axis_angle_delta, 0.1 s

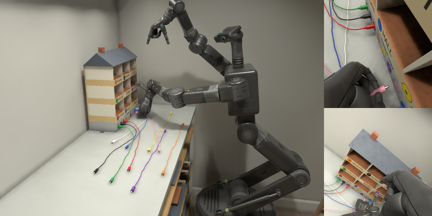R 498 82 497, -1 0 -100, 100 0 -1, 72, tips 15 -12 123, 15 106 124, 6 44 74, -10 40 66, -21 39 60. L 665 -52 17, 48 -40 -78, 2 -89 46, 0, tips 18 -36 105, 19 -56 107, 6 -45 63, -10 -43 56, -22 -42 51. Base. Camera 156 1629 602, 19 -94 -30, -98 -20 -1

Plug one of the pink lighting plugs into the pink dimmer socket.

right position: 0.0 0.0 0.0; thumb: 0.0 0.0 0.0; index: 0.0 0.0 0.0; middle: 0.0 0.0 0.0; ring: 0.0 0.0 0.0; little: 0.0 0.0 0.1
left position: 0.1 0.0 -0.2; rotation: -0.26 -0.10 -0.96 0.3; thumb: 0.4 -2.3 -1.6; index: 0.6 2.4 -2.0; middle: 0.0 0.0 0.0; ring: 0.0 0.0 0.0; little: 0.0 0.0 0.0
base: 0.0 0.0 0.0
